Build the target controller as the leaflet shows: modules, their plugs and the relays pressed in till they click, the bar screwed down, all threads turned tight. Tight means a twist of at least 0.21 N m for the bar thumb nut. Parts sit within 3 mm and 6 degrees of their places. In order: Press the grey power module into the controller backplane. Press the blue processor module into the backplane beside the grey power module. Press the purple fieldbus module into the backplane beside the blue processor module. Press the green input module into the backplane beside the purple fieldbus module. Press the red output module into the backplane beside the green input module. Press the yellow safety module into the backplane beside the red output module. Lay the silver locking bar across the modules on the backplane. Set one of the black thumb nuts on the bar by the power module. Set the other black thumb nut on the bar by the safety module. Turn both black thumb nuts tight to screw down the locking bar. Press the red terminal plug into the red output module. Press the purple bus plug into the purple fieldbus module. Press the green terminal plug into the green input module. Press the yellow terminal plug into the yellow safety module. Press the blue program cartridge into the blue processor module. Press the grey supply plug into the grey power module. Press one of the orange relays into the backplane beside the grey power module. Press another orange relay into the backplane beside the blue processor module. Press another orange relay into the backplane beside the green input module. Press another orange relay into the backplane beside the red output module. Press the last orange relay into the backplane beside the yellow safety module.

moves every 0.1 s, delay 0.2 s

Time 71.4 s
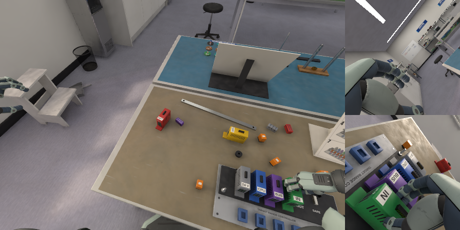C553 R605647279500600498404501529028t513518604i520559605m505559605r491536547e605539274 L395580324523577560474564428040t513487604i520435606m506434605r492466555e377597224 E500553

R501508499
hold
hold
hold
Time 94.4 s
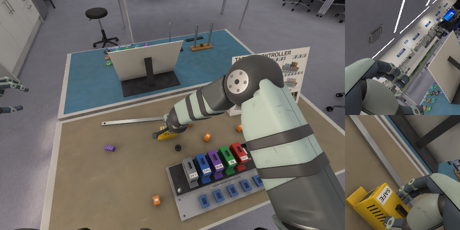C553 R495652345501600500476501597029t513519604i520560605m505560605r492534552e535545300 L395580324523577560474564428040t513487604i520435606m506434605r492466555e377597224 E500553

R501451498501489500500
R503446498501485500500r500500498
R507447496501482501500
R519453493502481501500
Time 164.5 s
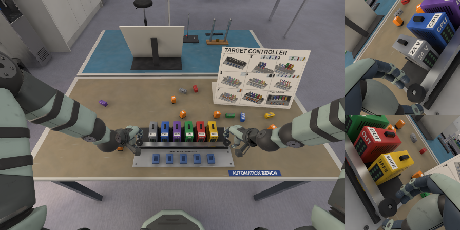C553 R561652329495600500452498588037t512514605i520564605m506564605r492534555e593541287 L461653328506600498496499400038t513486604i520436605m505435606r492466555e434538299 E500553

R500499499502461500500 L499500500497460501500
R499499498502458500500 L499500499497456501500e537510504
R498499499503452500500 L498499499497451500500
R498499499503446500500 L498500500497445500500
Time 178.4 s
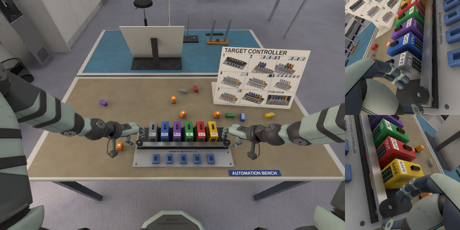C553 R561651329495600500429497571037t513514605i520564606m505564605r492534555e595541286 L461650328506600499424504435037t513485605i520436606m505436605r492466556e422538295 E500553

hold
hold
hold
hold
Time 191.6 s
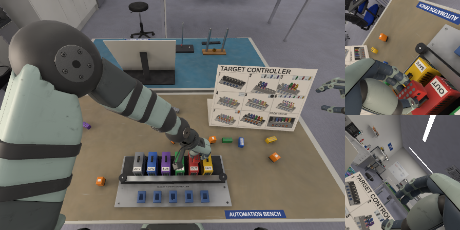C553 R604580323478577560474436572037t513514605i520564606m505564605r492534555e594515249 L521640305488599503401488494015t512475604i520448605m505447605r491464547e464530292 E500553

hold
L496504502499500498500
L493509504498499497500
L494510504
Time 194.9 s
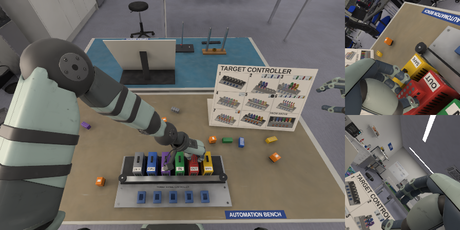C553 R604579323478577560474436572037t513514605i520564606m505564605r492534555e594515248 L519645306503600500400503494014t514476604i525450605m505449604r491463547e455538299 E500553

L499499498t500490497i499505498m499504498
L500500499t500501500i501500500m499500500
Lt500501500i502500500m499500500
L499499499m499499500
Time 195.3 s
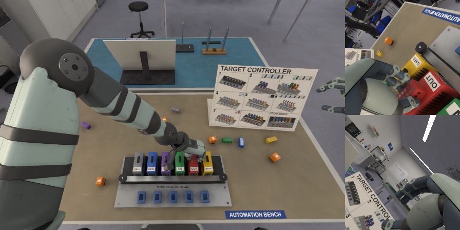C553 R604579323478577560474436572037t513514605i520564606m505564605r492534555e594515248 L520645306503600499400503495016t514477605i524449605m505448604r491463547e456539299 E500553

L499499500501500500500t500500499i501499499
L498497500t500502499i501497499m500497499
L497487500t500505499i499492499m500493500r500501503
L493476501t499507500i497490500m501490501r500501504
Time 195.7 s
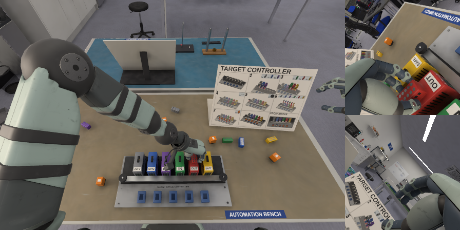C553 R604580323478577560474436572037t513514605i520564606m505564605r492534555e594515248 L520645306503600500400503495020t514479604i526447605m504446604r491463547e456538299 E500553

L478473506t499504500i496493500r500501504
L463477512500499500500i496497501m501496501r500501504
L453487517500497500500t499499500m501500500r500501504
L449494519500496500500t500502500i498498500m501498500
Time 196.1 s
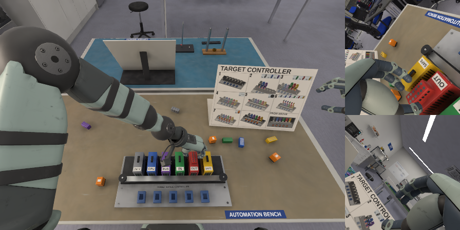C553 R604580323478577560474436572037t513514605i520564606m505564605r492534555e594515248 L514636308503600500400503494034t513484604i523438605m505437605r491465551e447530295 E500553

L448499519500495500500t500504501i499495500m500496500r501501502
L449500520500494500500
L449500519500492500500m500498500
L449500519500491501500t500501500r500500501
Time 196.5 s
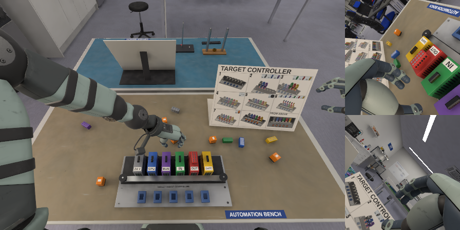C553 R604579323478577560474436572037t513514605i520564606m505564605r492534555e594515248 L494634316504600500401504488039t513486604i520435605m505434605r492466555e432529292 E500553

L448500519500490501500
L448499519500489500500
L448499519500487500500e469505488
L449500519500486501500e472505488
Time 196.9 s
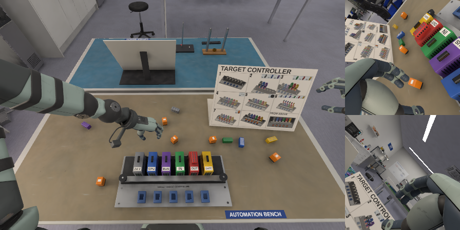C553 R604580323478577560474436572037t513514605i520564606m505564605r492534555e594515248 L470634326503600501404503473042t513488605i520433605m505433605r492466556e419530288 E500553

L449500519500485501500
L449500519500484501500
L449499519500484500500
L449499519500484500500
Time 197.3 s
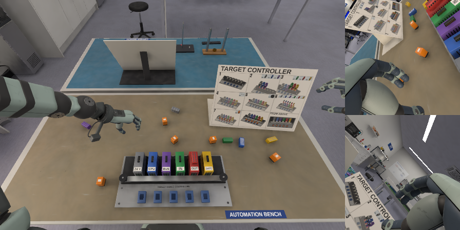C553 R604580323478577560474436572037t513514605i520564606m505564605r492534555e595515248 L449634334502600501412502453042t513488605i520433605m505433605r492466556e408532283 E500553

L448499519500484501500
L449500518500485501500
L449500519500486501500
L449500519499487500500
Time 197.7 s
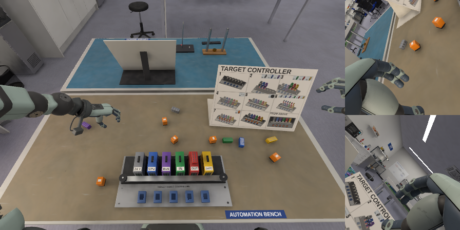C553 R604580323478577560474436572037t513514605i520564606m505564605r492534555e595515248 L431634342501600501423502436042t513488605i520433605m505433605r492466556e401535279 E500553

L449499519500488500500
L450500518500489500500
L450503518500491501500
L452508518500492501500
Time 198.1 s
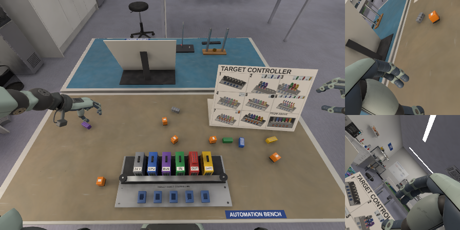C553 R604580323478577560474436572037t513514605i520564606m505564605r492534555e595515248 L410634350501600501436501423042t513488605i520433605m505433605r492466556e396541279 E500553

L460521515500493500500
L470534511500494500500
L483540506500495501500
L493538502501497501500
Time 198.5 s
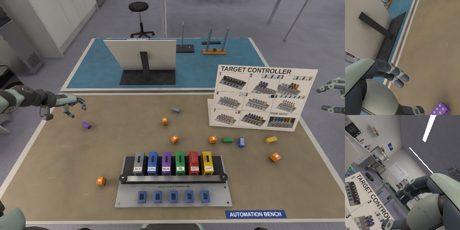C553 R604580323478577560474436572037t513514605i520564606m505564605r492534555e595515248 L392640357501600500445500417042t513488605i520433605m505433605r492466556e393555283 E500553

L499531500501498500500
L500522499
L501511499
hold
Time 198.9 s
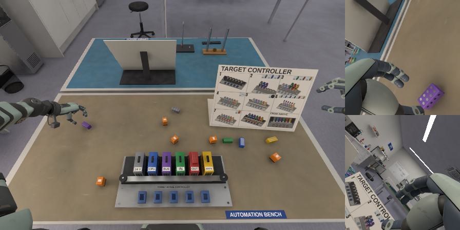C553 R604579323478577560474436572037t513514605i520564606m505564605r492534555e595515248 L389655359501600500448500414042t513488605i520433605m505433605r492466556e393565286 E500553

hold
hold
hold
hold
L501499499
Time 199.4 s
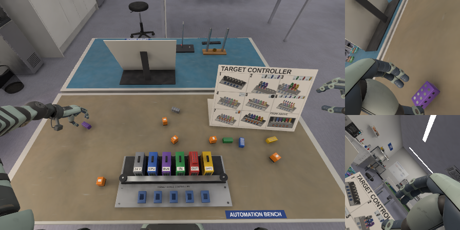C553 R604579323478577560474436572037t513514605i520564606m505564605r492534555e595515248 L389657359501600500448501414042t513488605i520433605m505433605r492466556e393566286 E500553

hold
L501499499
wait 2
L503508498500497501500t500498500i500502500m500502500
L505517497500495501500t500495500i500505500m500505500
L505520497t500495500
L502517498500498500500t500495500i500505500m500505500
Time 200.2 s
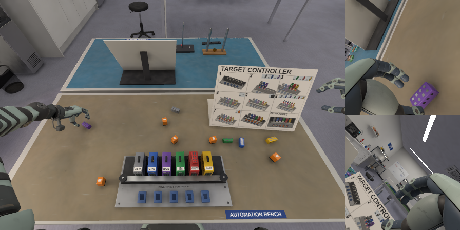C553 R604579323478577560474436572037t513514605i520564606m505564605r492534555e595515248 L390660358500600500451500413039t513487605i520435605m505435605r492466556e394567287 E500553

L500510499t500495500i500505500m500505500
L500503499t500495500i500505500m500505500
Lt500495500i500505500m500505500
Lt500495500i500505500m500505500
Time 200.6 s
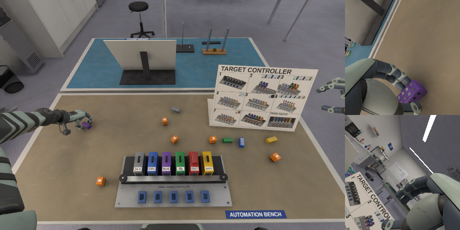C553 R604579323478577560474436572037t513514605i520564606m505564605r492534555e595515248 L390665358500600500453500412025t513480605i520442605m505442605r492466556e394570288 E500553

Lt500495500i500505500m500505500
Lt500495500i500505500m500505500
Lt500499500i500505500m500501500
Lt500495498i499502499m500502499r500500499
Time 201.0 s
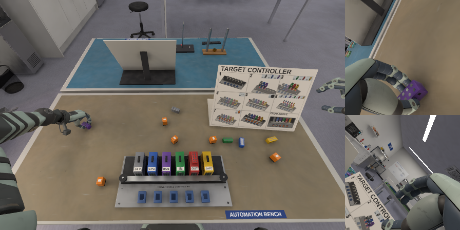C553 R604579323478577560474436572037t513514605i520564606m505564605r492534555e595515248 L390665358500600500453500412018t513477605i521446606m505446606r492466556e394570288 E500553

Lt501487496i499504498m500504498r500500498
Lt502481494i498506498m499507497r500500497
L500497499i499508497m499508496
L500486499r500500498
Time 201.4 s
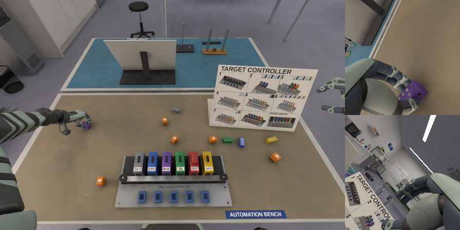C553 R604579323478577560474436572037t513514605i520564606m505564605r492534555e595515248 L390665358500600500453500412016t513475604i520447605m505447605r492466554e394570288 E500553

L502473498i499509497r500500498
L510462494500502500500m500508497r500500498e497466490
L520459489499503500500r500500498
L532466483499506500500
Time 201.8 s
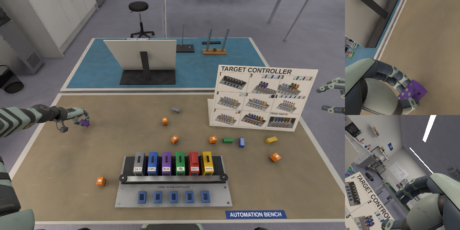C553 R604579323478577560474436572037t513514605i520564606m505564605r492534555e595515248 L392656357500600500452500412015t513475604i520447605m505447605r492466551e393562285 E500553

L541478479499508501500r500500498
L546487476499510501500
L548491476499512501500
L548494475499515501500r500499498
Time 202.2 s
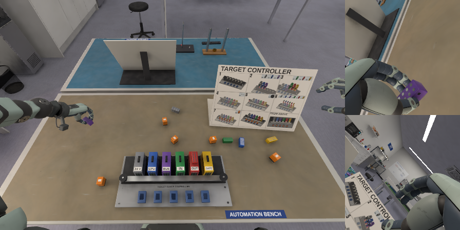C553 R604580323478577560474436572037t513514605i520564606m505564605r492534555e595515248 L407646350499600499443499418015t513475604i520447605m505447605r492466549e395547282 E500553

L548495475499516502500
L549494475498518502500e516485504
L550493475498518502500
L548494475499518501500r499499499
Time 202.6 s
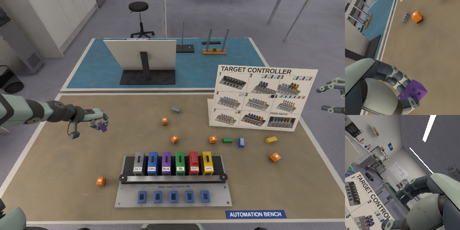C553 R604579323478577560474436572037t513514605i520564606m505564605r492534555e595515248 L427643339496600498426496433015t513475604i520447605m505447605r492465547e402539282 E500553

L549494475499519501500
L549494475499519502500
L548494475499519502500
L548493474500518502500
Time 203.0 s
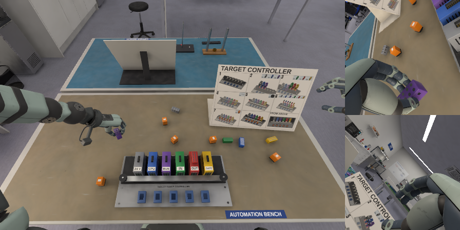C553 R604579323478577560474436572037t513514605i520564606m505564605r492534555e595515248 L447641329493600498411492455015t513475604i520447605m505447605r491464547e411533285 E500553

L548493474500518502500
L548494475500516501500
L548494475499515501500
L548494474499513501500
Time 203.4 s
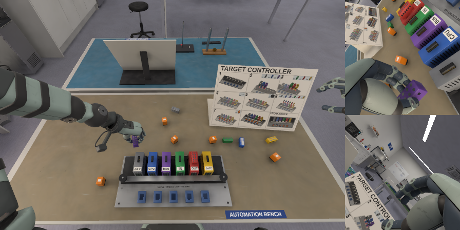C553 R604579323478577560474436572037t513514605i520564606m505564605r492534555e594515248 L470638318489599500402490481015t513475604i520447605m505447605r491464546e423528288 E500553

L547494475500511501500
L541496477500508501500
L535498480500506500500
L524504486
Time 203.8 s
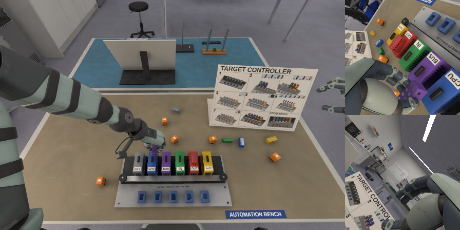C553 R604579323478577560474436572037t513514605i520564606m505564605r492534555e594515248 L486636309487599501401487495015t513475604i520447605m505447605r491464546e437525290 E500553

L513509492
L505508496500501500500
hold
hold
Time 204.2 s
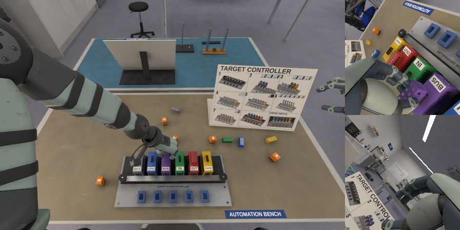C553 R604579323478577560474436572037t513514605i520564606m505564605r492534555e594515248 L493639305487599502401488498015t513475604i520447605m505447605r491464546e443526292 E500553

L499499499
hold
hold
L498500500
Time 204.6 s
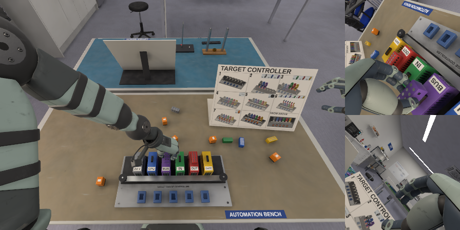C553 R604579323478577560474436572037t513514605i520564606m505564605r492534555e594515248 L494639305487599502401487499015t513475604i520447605m505447605r491464546e444526292 E500553

L497500500
hold
Lt500483495
hold
hold
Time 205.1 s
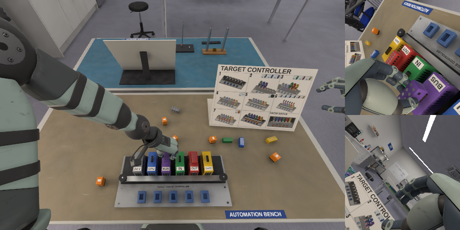C553 R604579323478577560474436572037t513514605i520564606m505564605r492534555e594515248 L493639306487599502401487499015t513475604i520447605m505447605r491464546e443527292 E500553

L500504499500501499500
L500508499
L500509500500501499500
L499506500
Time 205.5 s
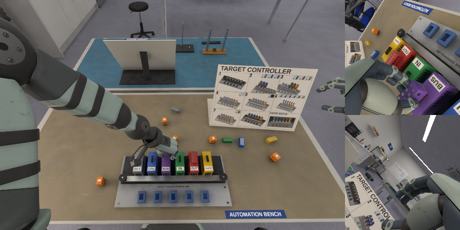C553 R604579323478577560474436572037t513514605i520564606m505564605r492534555e594515248 L493640305488599502401488500015t512475605i520447605m505447605r491464546e443528293 E500553

L497504499500500499500t502483494
L495502499500500497500
L494502499500500492500
L495502499501500487500
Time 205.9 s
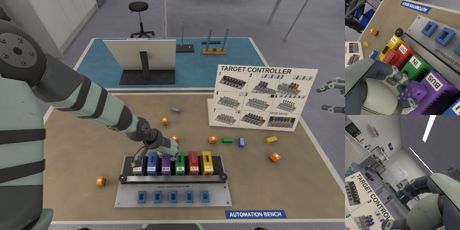C553 R604579323478577560474436572037t513514605i520564606m505564605r492534555e594515249 L493642306490600502400490500015t512475605i520447605m505447605r491464546e442530295 E500553

L497503499501500490500
L499503499
L500502499
hold
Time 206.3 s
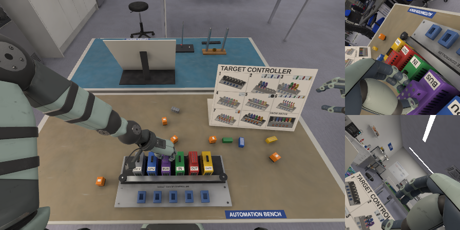C553 R604579323478577560474436572037t513514605i520564606m505564605r492534555e595515248 L493643305503600502400503500015t512475604i520447605m505447605r491464546e435535297 E500553

hold
hold
L498508499499498500500t503478491i498511496m500511495r501500501
L498514498499497501500t506462479i497520492m499519490
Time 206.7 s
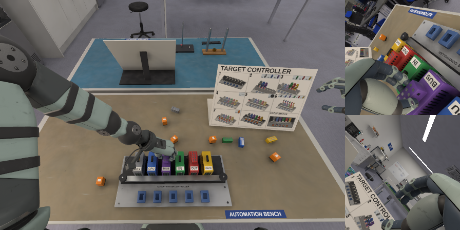C553 R604579323478577560474436572037t513514605i520564606m505564605r492534555e594515249 L493644306503600502400503500015t512475604i520447605m505447605r491464546e434535297 E500553

L497515497t510451461i495528485m498527483
L497516497499499502500t510450460
Li491525487m498525485
Li494526486
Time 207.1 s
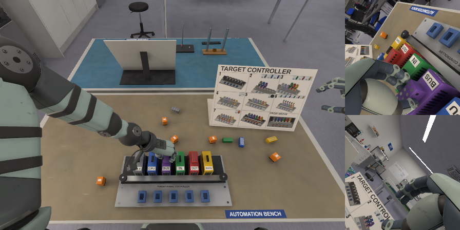C552 R604579323478577560474436572037t513514605i520564606m505564605r492534555e595515249 L493645306503600503400503497013t511474604i522449604m505448603r492464547e435537299 E500553

L497514498
hold
L497513498t511452463i495525487m498524487r499500499
L498507499t510456470i496522489m499521489
L499501499t508459475i496520491m499519491
